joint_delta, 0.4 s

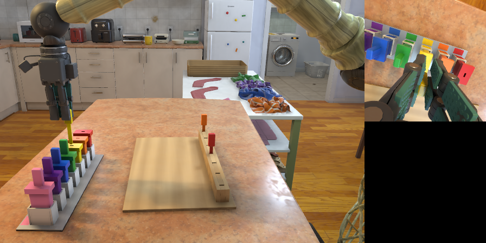R joints 131 21 -25 62 6 -66 6, 829 -681 191, 0 -1 -100, -65 -76 1, 11. Torso joints 649. Base. Camera 1112 126 454, -62 -71 -34, -75 66 1

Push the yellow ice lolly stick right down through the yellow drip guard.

R494502502503501506500489
